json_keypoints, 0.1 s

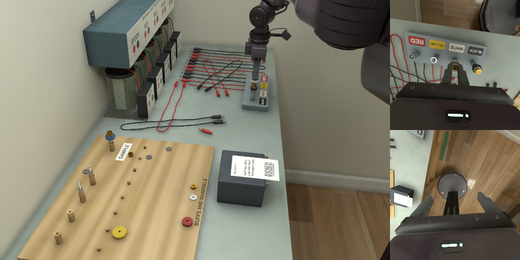R 300 -69 323, 0 0 -100, 0 -100 0, 110. L 616 84 94, 0 0 -100, -91 41 0, 13. Base. Camera -377 631 635, 78 -25 -58, -30 -95 1
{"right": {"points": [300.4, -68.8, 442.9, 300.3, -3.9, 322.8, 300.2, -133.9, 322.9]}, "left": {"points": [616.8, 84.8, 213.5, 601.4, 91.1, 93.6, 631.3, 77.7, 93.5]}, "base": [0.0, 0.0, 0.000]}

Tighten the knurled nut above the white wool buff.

{"right": {"points": [300.0, -68.6, 442.5, 299.9, -3.8, 322.5, 299.9, -133.8, 322.6]}, "left": {"points": [617.1, 84.4, 213.7, 610.3, 92.3, 93.8, 622.6, 76.5, 93.7]}, "base": [0.1, 0.0, 0.000]}
